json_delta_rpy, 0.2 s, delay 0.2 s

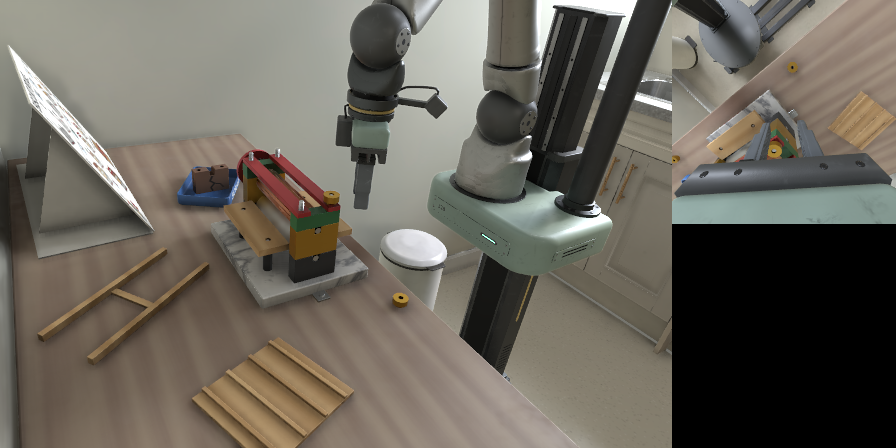R 463 112 183, 0 0 -100, 53 85 0, 38. Base. Camera 851 637 506, -48 -72 -50, -86 51 8

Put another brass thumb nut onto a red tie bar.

{"arm": {"position": {"x": -8.8, "y": 14.4, "z": -27.5}, "rotation": {"roll": -0.1, "pitch": 0.0, "yaw": 18.6}}}
